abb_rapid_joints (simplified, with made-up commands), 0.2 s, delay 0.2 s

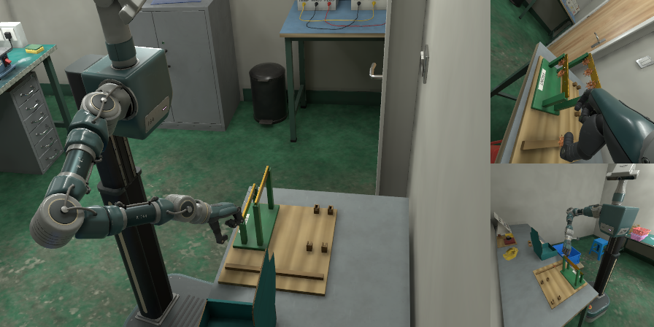R joints 57 72 -99 129 33 -19 0, 383 -115 906, 37 6 -93, 22 96 15, 28, tips 16 17 107, 16 77 107, 6 44 74, -10 40 66, -22 39 59. Torso joints 783. Base. Camera 956 -1072 1938, -38 72 -58, 91 40 -10
MoveAbsJ [57.2,72.1,-98.7,128.6,33.2,-19.0,-0.2], v10, fine, tool0;
g_MoveTo 28.3;
Set_thumb [15.9,17.1,106.9];
Set_index [16.0,77.1,107.4];
Set_middle [6.2,43.7,73.7];
Set_ring [-9.9,39.9,66.0];
Set_little [-21.6,39.5,59.3];
Set_torso [782.6];
Set_base [0.0,0.0,0.0];

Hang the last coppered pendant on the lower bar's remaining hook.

MoveAbsJ [75.6,58.6,-115.0,107.8,72.7,-17.9,-11.8], v500, fine, tool0;
g_MoveTo 27.8;
Set_thumb [15.1,17.0,106.8];
Set_index [15.9,77.1,107.4];
Set_middle [6.2,43.5,73.4];
Set_ring [-9.9,39.8,65.9];
Set_little [-21.4,39.5,59.5];
Set_torso [781.2];
